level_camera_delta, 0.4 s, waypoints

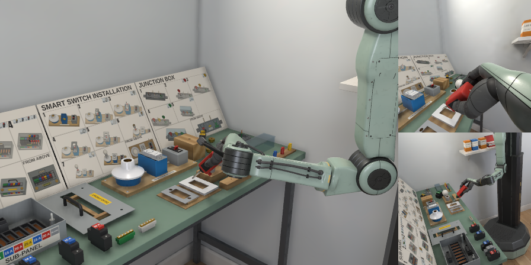R 63 561 1264, -40 68 61, 54 -37 76, 35, tips 28 27 149, 31 82 150, 8 79 149, -13 51 68. Base. Camera 1518, 1 35 94, 100 -2 0

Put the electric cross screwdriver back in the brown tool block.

R501523500503500503485t503545482i497477492m499482492r500499500 B500500500
